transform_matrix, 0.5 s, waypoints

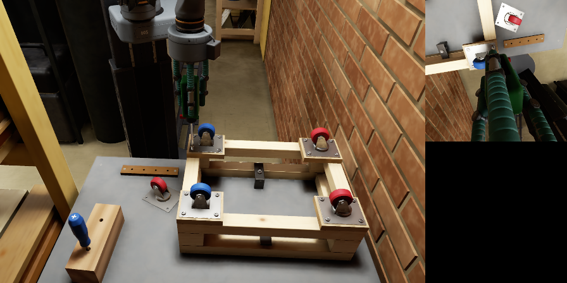R 579 -21 309, 2 -2 -100, 13 -99 3, 48. Base. Camera 1233 -269 775, -69 33 -65, 42 91 1
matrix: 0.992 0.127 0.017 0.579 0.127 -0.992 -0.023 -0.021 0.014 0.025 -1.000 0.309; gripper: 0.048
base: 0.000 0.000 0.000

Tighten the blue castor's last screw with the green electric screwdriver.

matrix: 0.994 0.107 0.014 0.579 0.107 -0.994 -0.016 -0.022 0.012 0.017 -1.000 0.302; gripper: 0.039
